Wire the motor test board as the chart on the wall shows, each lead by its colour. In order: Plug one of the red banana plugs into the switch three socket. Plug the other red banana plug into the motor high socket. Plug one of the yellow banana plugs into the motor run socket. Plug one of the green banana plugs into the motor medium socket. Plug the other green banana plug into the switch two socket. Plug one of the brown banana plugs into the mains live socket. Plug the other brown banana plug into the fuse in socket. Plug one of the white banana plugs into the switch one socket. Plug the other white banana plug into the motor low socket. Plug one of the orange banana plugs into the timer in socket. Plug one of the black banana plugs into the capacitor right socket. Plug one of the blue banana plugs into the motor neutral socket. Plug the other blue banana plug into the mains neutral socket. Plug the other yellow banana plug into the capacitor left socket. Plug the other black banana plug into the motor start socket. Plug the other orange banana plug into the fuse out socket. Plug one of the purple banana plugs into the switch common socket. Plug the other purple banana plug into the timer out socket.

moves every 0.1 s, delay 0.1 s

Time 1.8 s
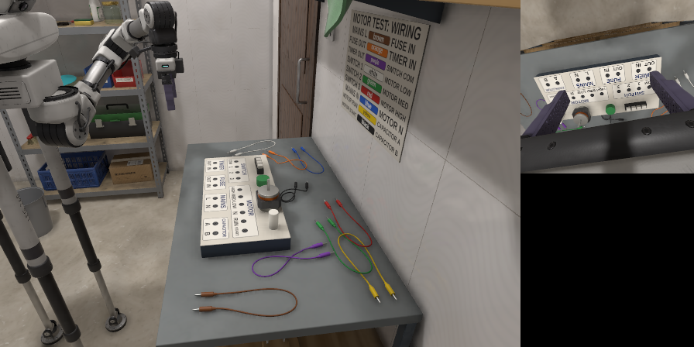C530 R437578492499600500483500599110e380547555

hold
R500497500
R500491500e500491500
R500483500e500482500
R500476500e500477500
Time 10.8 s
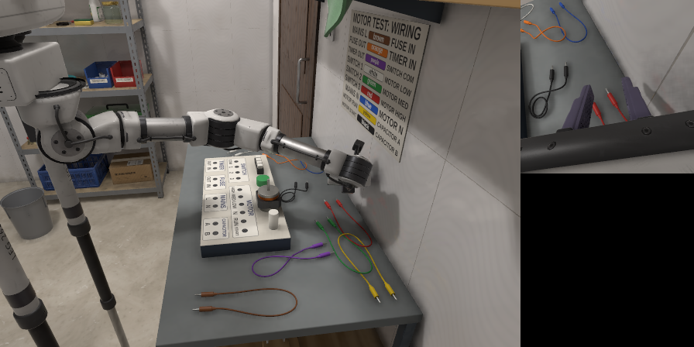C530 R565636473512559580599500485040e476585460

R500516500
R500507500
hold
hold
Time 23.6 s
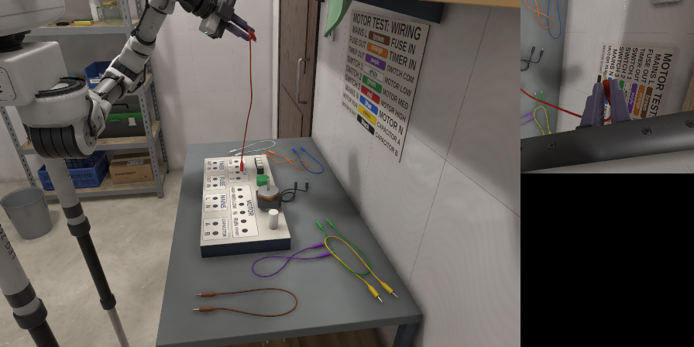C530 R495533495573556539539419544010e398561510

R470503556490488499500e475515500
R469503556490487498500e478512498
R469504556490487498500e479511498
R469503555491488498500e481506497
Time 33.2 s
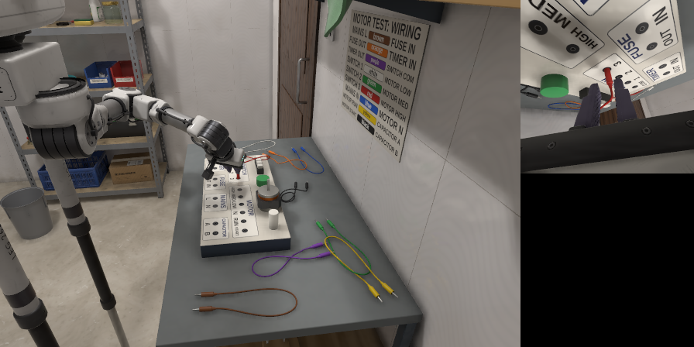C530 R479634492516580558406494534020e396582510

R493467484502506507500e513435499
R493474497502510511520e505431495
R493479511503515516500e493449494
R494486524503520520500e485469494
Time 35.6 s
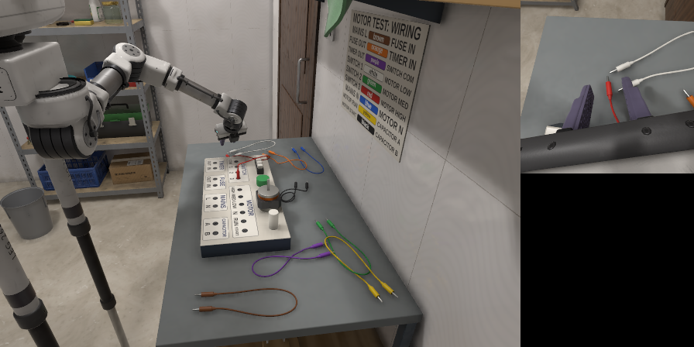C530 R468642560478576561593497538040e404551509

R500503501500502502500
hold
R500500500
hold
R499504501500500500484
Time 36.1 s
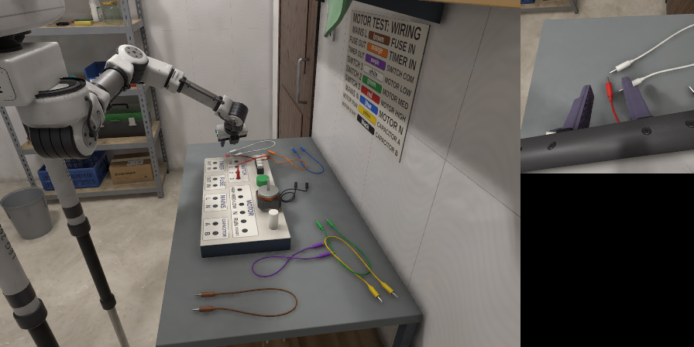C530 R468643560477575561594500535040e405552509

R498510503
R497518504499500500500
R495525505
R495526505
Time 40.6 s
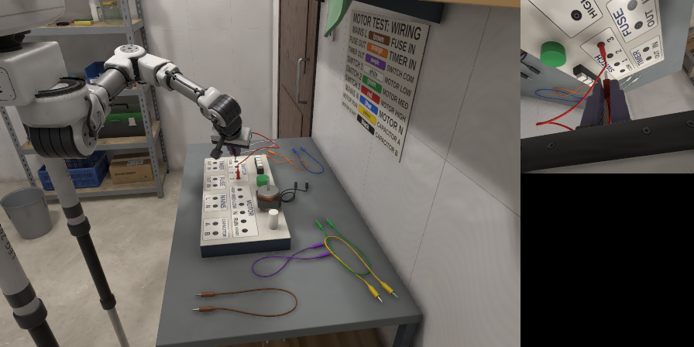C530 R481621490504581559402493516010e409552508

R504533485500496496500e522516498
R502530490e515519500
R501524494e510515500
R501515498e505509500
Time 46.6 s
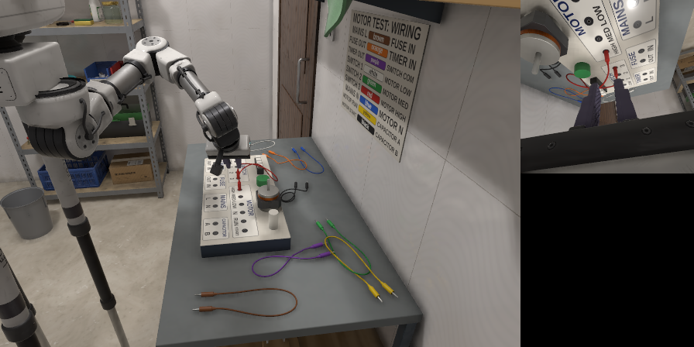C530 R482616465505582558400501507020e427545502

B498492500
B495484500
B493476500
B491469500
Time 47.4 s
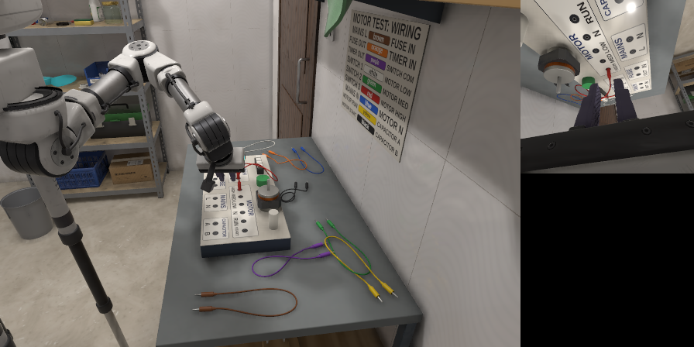C530 R478616445505582558400501507020e424545484

B491467501
B492473500
B494480500
B497488500
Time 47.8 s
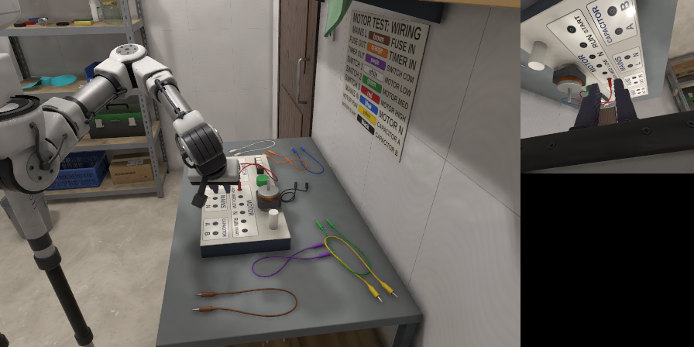C530 R476616432505581558400501506020e421545469

hold
hold
hold
hold
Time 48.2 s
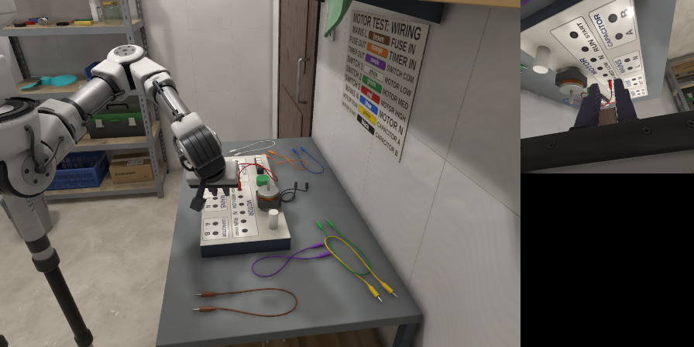C530 R476616430505582558400501506020e421545466

hold
hold
hold
R505500498498499497520
R513499495495498494500
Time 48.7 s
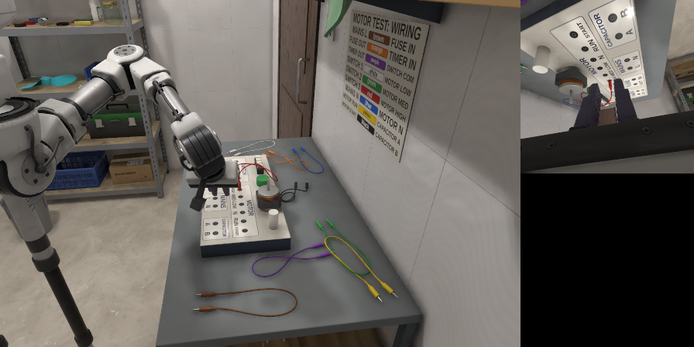C530 R476616430505582558400501506020e421545466

R525500491491496491500
R536501486487495487500
R547501481483493484500e508521502
R555501478481492482500e512523500
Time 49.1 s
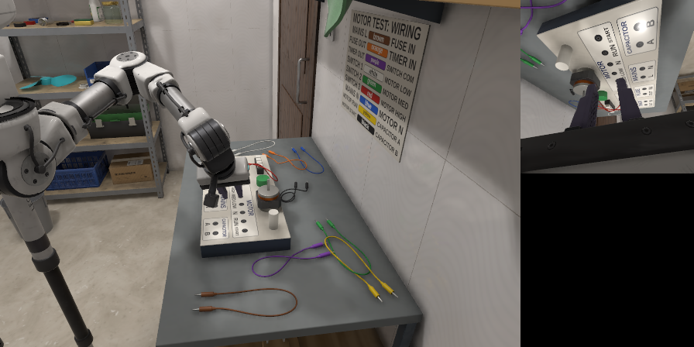C530 R485616426513587548401515500034e422551467

R560501477480492483500e517528498
R562502477479492484500e519532496
R562502476478491485500e521531493
R562502476478491486500e522532491
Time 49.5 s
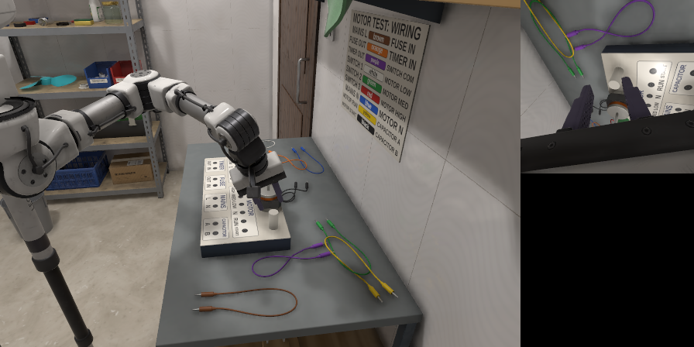C530 R510617416530592524408534480040e429562466

R562502476477492487500e521531489
R561502477477492488500e522534486
R561503477476492490500e522533484
R560504478475493491500e522534481
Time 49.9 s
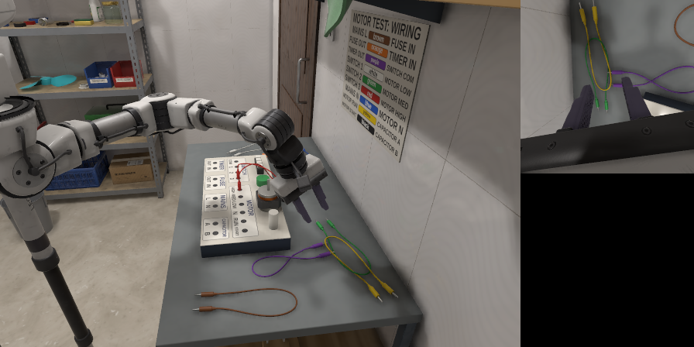C530 R536618406544590498419539456040e439575461

R554511480475493492500e517537481
R546520483474493493500e512538482
R538532486474494494500
R530540490474494495500
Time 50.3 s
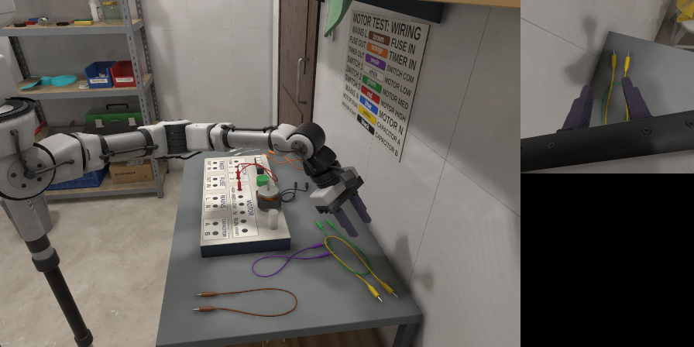C530 R559623397554579472428526435040e447590453

R522542493477495496500
R516538495480497497500e496537483
R510528497486498498500
R506517498491498498500
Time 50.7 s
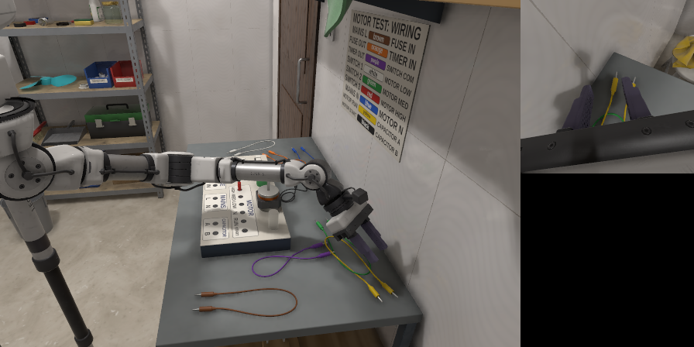C530 R569640393560564452434505425040e447608445

R503508498
hold
R500500500500500500500
hold
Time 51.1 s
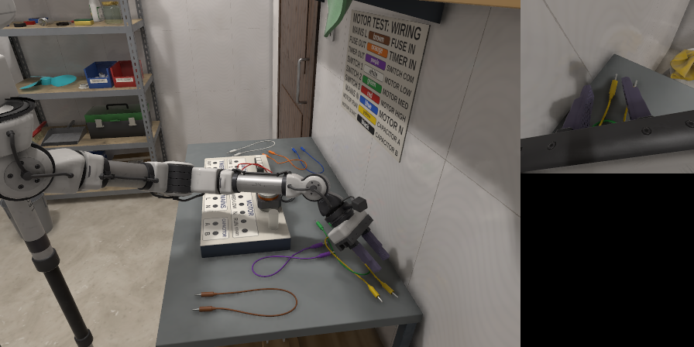C530 R571644393562559448435500424040e446612442

R500501500500500500484
R503506497
R506513494
R509521491500501500500
R510524490
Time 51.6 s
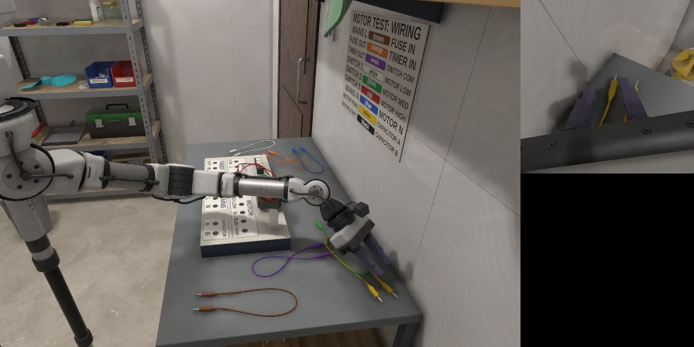C530 R572648391562559448435500424027e447613440

R508523492
R505519495
R502512498
R501507499
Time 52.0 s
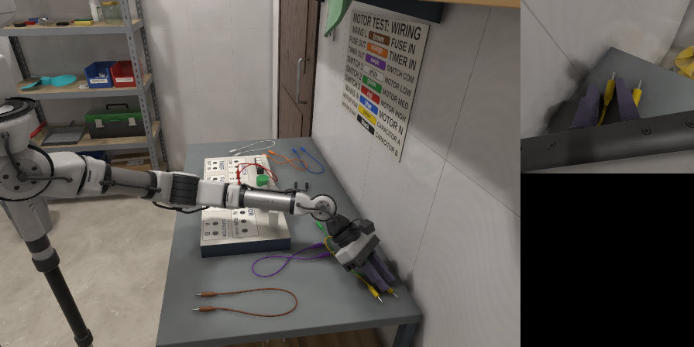C530 R575657388561559447434500425024e450616434

hold
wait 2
R500500500500500500476
hold
hold
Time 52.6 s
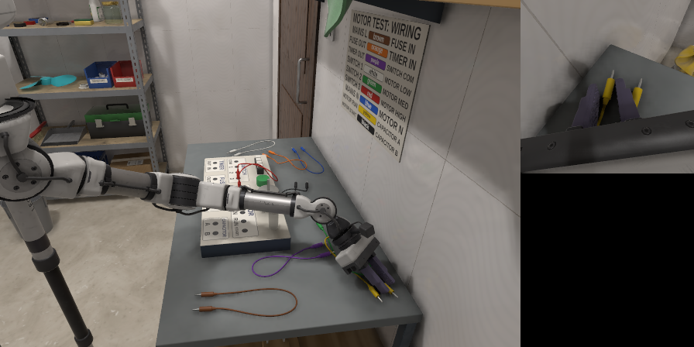C530 R575658388561559447434500424024e451617433

hold
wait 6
R500501501
hold
hold
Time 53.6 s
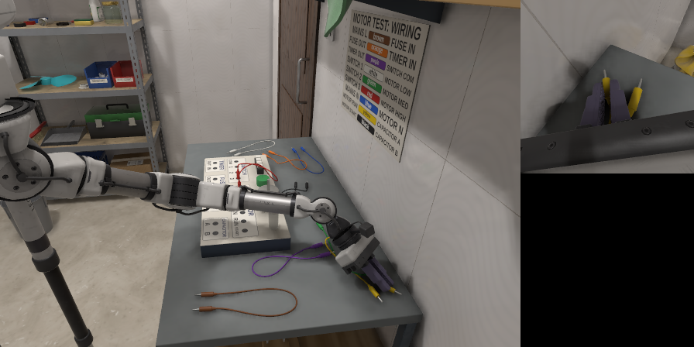C530 R575658388561559447434500425010e451617433

R500497501
R499492502e500494506
R496480503502501499500e498490512
R493469504504503498500e495488516
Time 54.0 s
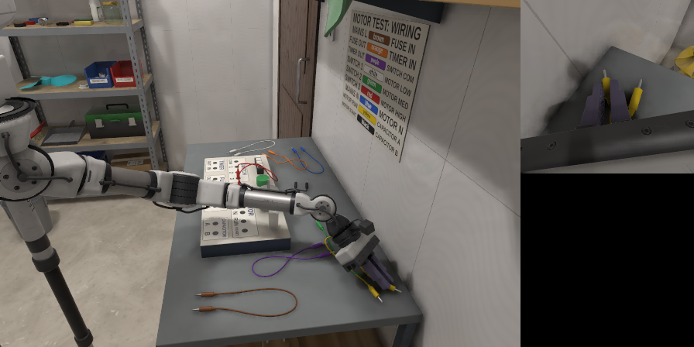C530 R575656388561559447434501424010e450616434

R489457507506505496500e492485520
R484450509508507495500e489481524
R480444511510508493500e487477527
R478442512512510492500e487476526
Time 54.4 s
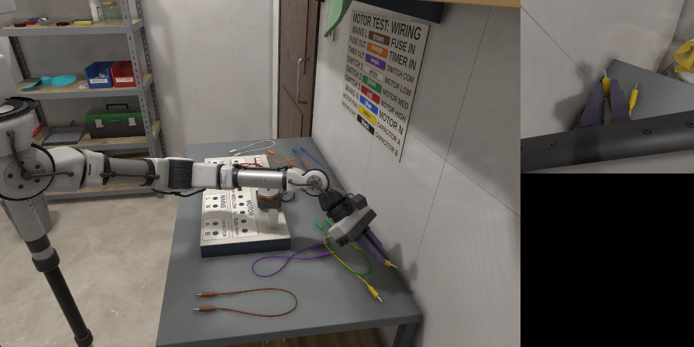C530 R569637392561560449429513430010e447610443

R476442513514512490500e486475525
R475443514516513488500e483476524
R474444515517514484500e479479523
R473444516517515481500e476484521
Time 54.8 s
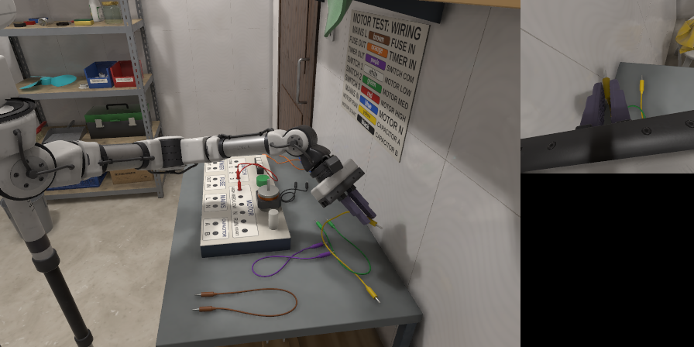C530 R559613398563560451423538448010e441599454

R473445516517515478500e473490519
R473445516516515476500e472494517
R474445516516514475500e473495515
R476445515517512475500e476496512
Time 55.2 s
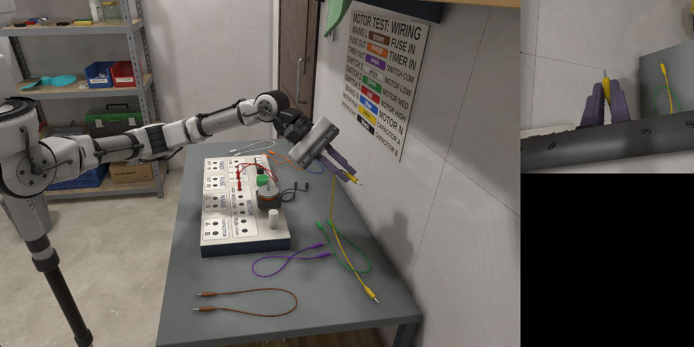C530 R548589405571550450434572478010e430594463

R481444511517510474500e482495509
R486444508517510474500e488492507
R491443505519509476500e496486505
R496443502519507478500e503481503
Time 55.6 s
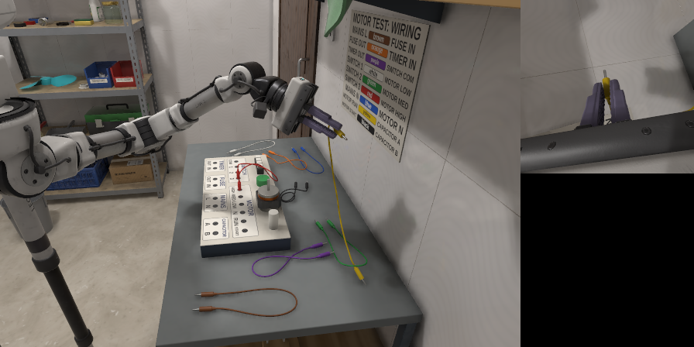C530 R540565410579534449465593507010e422591467

R499449500518506482500e506479502
R500458500516505486500e507477501
R500469500513503491500e507480500
R500481500508502495500e504487500
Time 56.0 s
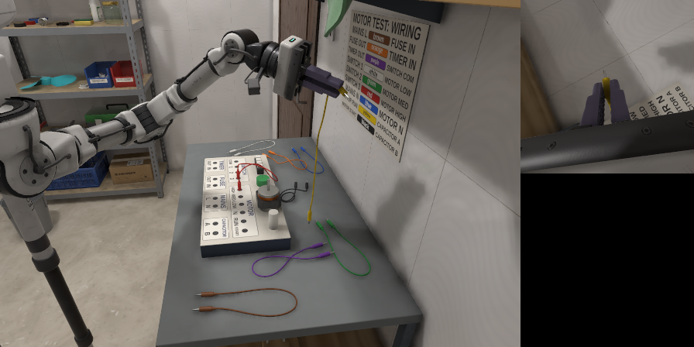C530 R540545410582527450490594534010e424582468

R500491500504501498500
hold
hold
hold
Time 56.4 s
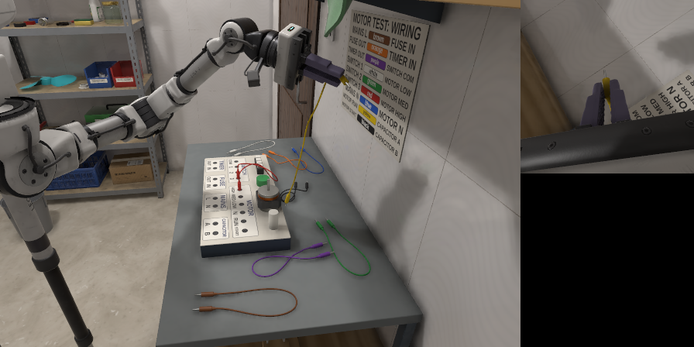C530 R540541410583527451493592539010e425578468

hold
hold
hold
hold
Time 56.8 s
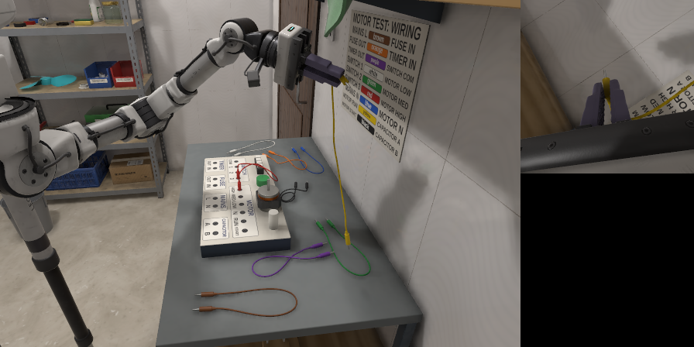C530 R540541410582527451493592539010e425578468

hold
hold
hold
hold
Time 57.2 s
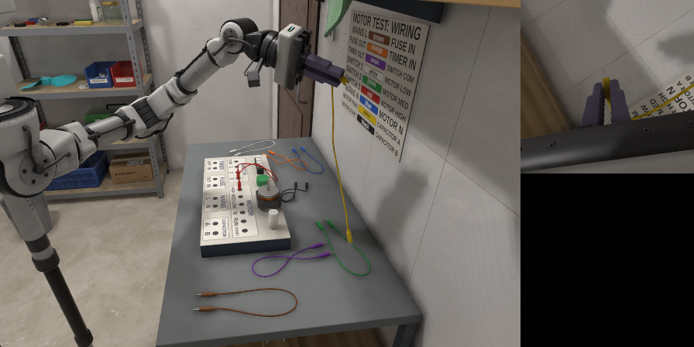C530 R540542410582527451493592539010e425578468

hold
hold
hold
hold
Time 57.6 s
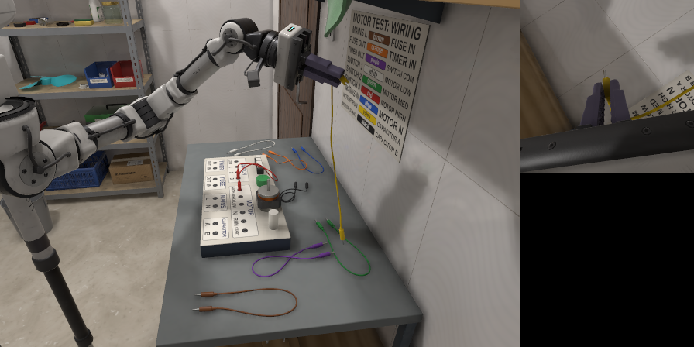C530 R540542410582527451493592539010e425578468

hold
hold
hold
hold
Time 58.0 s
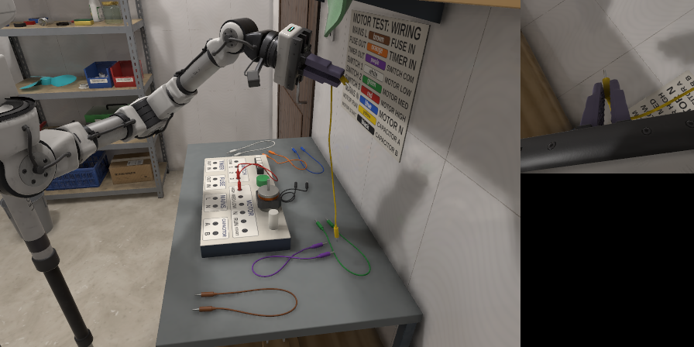C530 R540542410582527451493592539010e425578468

hold
hold
hold
hold
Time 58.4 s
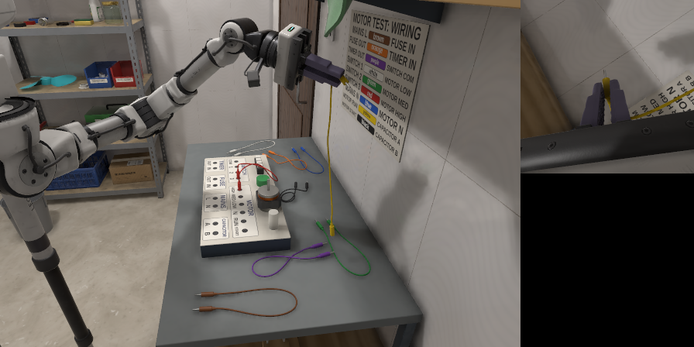C530 R540542410582527451493592539010e425578468

hold
hold
hold
hold
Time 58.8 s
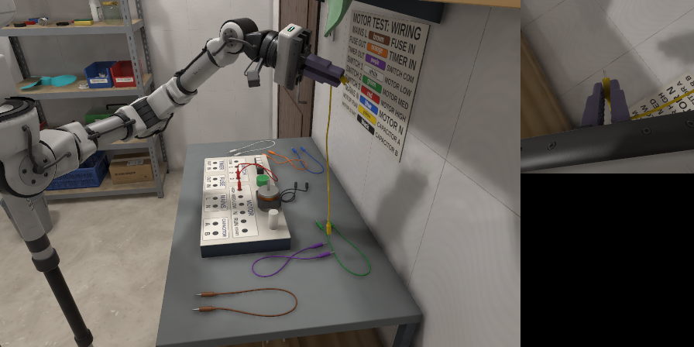C530 R540542410582527451493592539010e425578468

hold
hold
hold
hold
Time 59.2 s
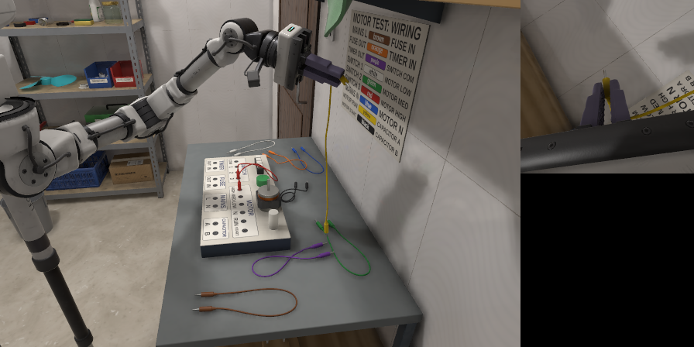C530 R540542410582527451493592539010e425578468

hold
hold
hold
hold
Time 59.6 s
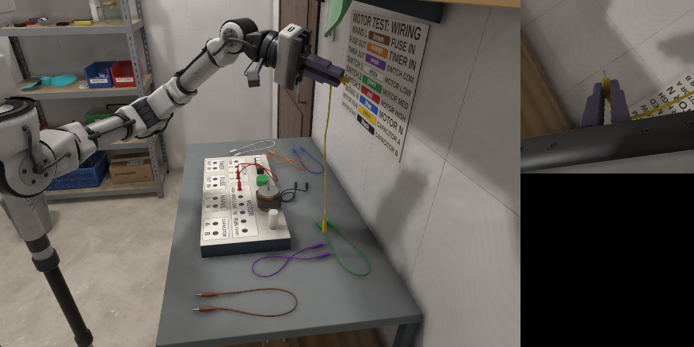C530 R540542410582527451493592539010e425578468

hold
hold
hold
hold
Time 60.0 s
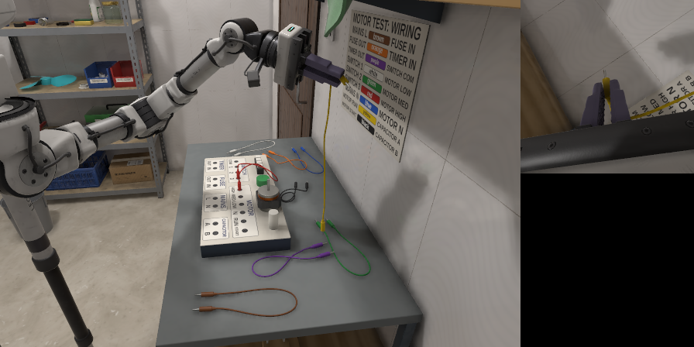C530 R540542410582527451493592539010e425578468

hold
hold
hold
hold
